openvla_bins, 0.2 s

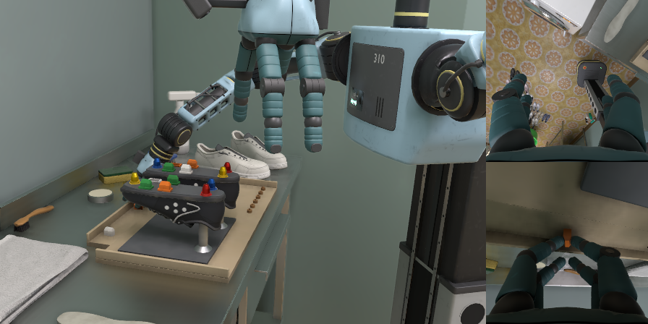R -290 97 1306, -53 81 24, 1 28 -96, 7, tips 19 -11 131, 19 12 131, -19 10 130, -19 -10 131. L 30 -40 495, -3 96 28, -23 -28 93, 112, tips 19 66 131, 19 -66 131, -19 -66 131, -19 66 131. Base. Camera 1413, 3 -96 -28

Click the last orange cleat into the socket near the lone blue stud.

128 128 128 128 130 128 0 128 135 124 128 118 122 128 118 123 128 138 122 128 128 128 128 128 128 255 128 128 128 128 128 128 128 128 128 128 128 128 128 128 128
